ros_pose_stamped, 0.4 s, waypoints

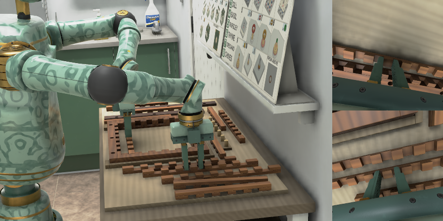R 520 -274 33, 1 0 -100, 100 1 1, 29. L 359 25 44, -1 0 -100, 0 -100 0, 20. Base. Camera 300 -1680 606, 10 95 -28, 99 -12 -5
right_pose: {position: {x: 0.5203, y: -0.2738, z: 0.0334}, orientation: {x: 0.705, y: 0.709, z: 0.003, w: 0.003}}
right_gripper: {position: 0.0294}
left_pose: {position: {x: 0.3589, y: 0.0250, z: 0.0445}, orientation: {x: -1.000, y: 0.001, z: 0.007, w: 0.001}}
left_gripper: {position: 0.0197}
base: {forward: 0.0000, left: 0.0000, turn_left: 0.000}

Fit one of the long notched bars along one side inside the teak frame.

right_pose: {position: {x: 0.5204, y: -0.2740, z: 0.0333}, orientation: {x: 0.708, y: 0.706, z: 0.005, w: -0.001}}
right_gripper: {position: 0.0004}
left_pose: {position: {x: 0.3590, y: 0.0247, z: 0.0442}, orientation: {x: -1.000, y: 0.001, z: 0.005, w: -0.003}}
left_gripper: {position: 0.0347}
base: {forward: 0.0002, left: -0.0001, turn_left: -0.001}
